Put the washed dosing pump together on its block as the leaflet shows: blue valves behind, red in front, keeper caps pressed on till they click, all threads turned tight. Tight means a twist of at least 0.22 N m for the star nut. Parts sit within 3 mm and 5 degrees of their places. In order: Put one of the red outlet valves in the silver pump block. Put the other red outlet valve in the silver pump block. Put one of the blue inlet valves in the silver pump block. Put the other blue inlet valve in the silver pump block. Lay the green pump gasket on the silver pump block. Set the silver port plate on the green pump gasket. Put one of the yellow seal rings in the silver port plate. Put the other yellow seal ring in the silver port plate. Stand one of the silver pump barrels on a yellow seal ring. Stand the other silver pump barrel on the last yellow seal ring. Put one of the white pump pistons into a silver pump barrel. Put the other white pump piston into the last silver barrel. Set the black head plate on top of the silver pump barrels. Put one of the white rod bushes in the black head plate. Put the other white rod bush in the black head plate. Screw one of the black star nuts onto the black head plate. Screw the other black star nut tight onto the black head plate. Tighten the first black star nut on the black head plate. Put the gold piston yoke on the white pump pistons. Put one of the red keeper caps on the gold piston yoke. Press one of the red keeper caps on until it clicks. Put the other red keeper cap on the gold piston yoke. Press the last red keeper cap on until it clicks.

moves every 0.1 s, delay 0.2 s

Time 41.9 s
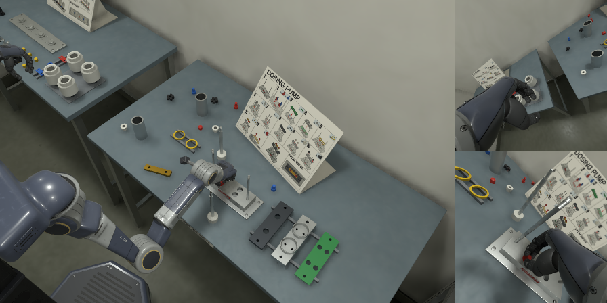C552 R493798449500600499554501584004t515536624i524555625m506555626r490543558l478541552e437765364 L317727520500600500450500413028t515475624i524432625m506432625r490460566l479461560e244708458

Rt500497500i500503500m500503500 L525529509500498500500e513509516
Rt500496500i500505500m500504500 L529535510500497500500e517510519
Rt500493500i500509500m500510500r500500502l500500502 L531538510500497500500e519513520
R499500499i500508500m500508499r500500503l500500503 L532538511501498500500e521515520
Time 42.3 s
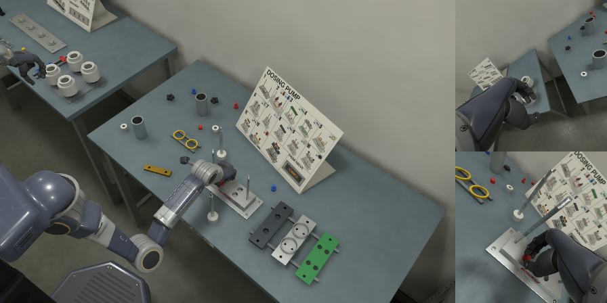C552 R493798449500600499554501584009t515533624i524557625m506558626r490543558l478541552e437764364 L326738524500600500452500412028t515475624i524432625m506432625r490460566l479461560e248711463

R500498499r500498506l500500503 L532538511501498500500e523516519
R500491499t500499500l501498503 L529535510501497500500e523516517
R500482499l501498503 L526531509e521515514
R499469499r500500502l500499503 L519522506500498499500e517511510
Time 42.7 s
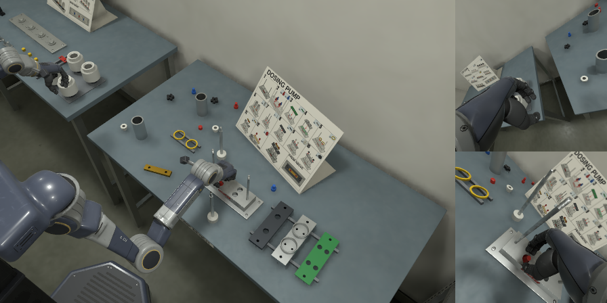C552 R493798449500600499554501584024t515527624i524565625m506566625r490541563l478541556e437765364 L340755529500600499455499411028t515475624i524432625m506432625r490460566l479461560e256717471

R499458499 L512514503
R500450498r500500501 L505506501501499500500
R499446498
R497446499e526479507 L499499499
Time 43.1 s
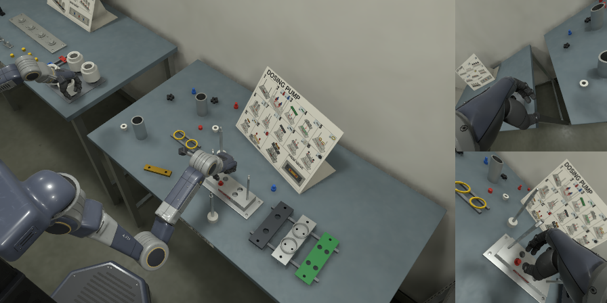C552 R493786449500600500554501584024t515527624i524566625m506566625r490541565l478539559e441762365 L347763532500600499458499409028t515475624i524432625m506432625r490460566l479461560e264722476

R495449500e524478507
R492458500e518482508
R490469500e512487507
R492481500500496501500
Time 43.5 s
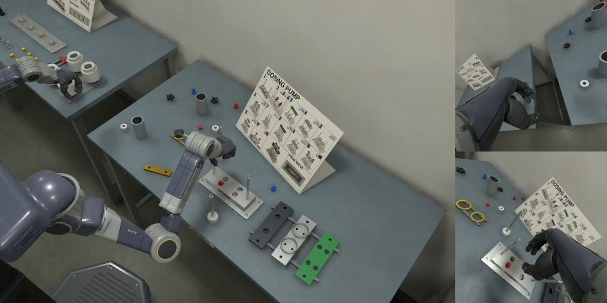C552 R491761449500600500554500584024t515527624i524566625m506566625r490541566l478540559e451754367 L347763532500600500458500409028t515475624i524432625m506432625r490460566l479461560e264722476

R495490500500491500500
R495493499501487500500
R495492499501484500500
R494492499500483500500
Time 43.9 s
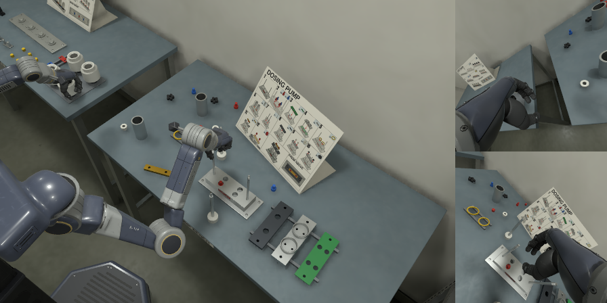C552 R488753449500600499546501589024t515527624i524566625m506566625r490541566l478540559e454750369 L347764532500600500458500409028t515475624i524432625m506432625r490460566l479461560e264722476

R492493499500482500500
R491493500500482500500
R491493500500482500500
R490493500501482500500
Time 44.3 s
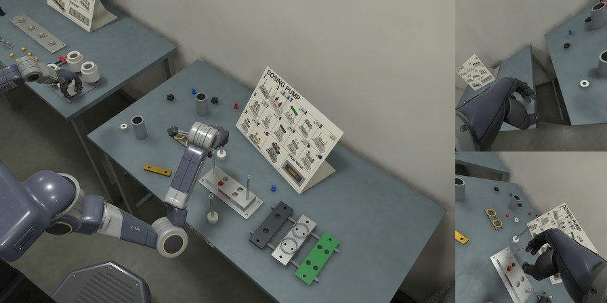C552 R485750449500600500522500598024t515527624i524566625m506566625r490541566l478540559e456747369 L347764532500600500458500409028t515475624i524432625m506432625r490460566l479461560e264722476

R489493499501482501500
R488494500500482501500
R487494500500482500500
R488495500500482500500e506491504
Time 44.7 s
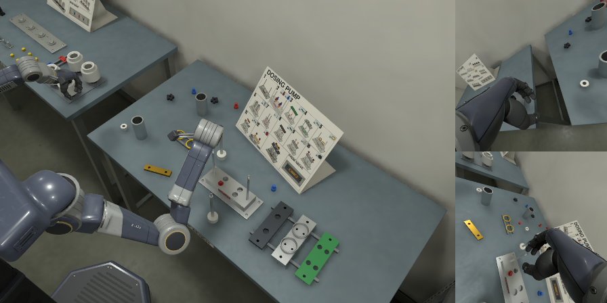C552 R481747449499600500494499600024t515527624i524566625m506566625r490541566l478540559e458745370 L347764532500600500458500409028t515475624i524432625m506432625r490460566l479461560e264722476

R489497500500482500500
R491498500500482500500
R492499499500483500500
R494500499500487500500
